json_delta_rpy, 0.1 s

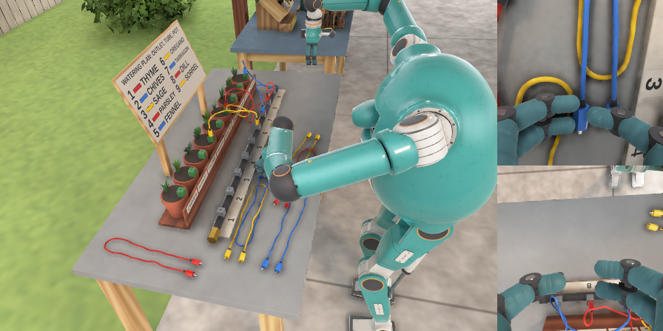R 367 -422 224, -2 1 -100, 1 100 1, 26, tips 0 -22 129, 12 21 130, -12 21 131. L 452 49 6, 22 -2 -98, 98 -4 22, 8, tips 0 15 130, 12 -9 131, -12 -12 130. Base. Camera 190 1028 933, 25 -72 -65, -96 -25 -8

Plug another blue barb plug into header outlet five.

{"left": {"grip": 0.05}}
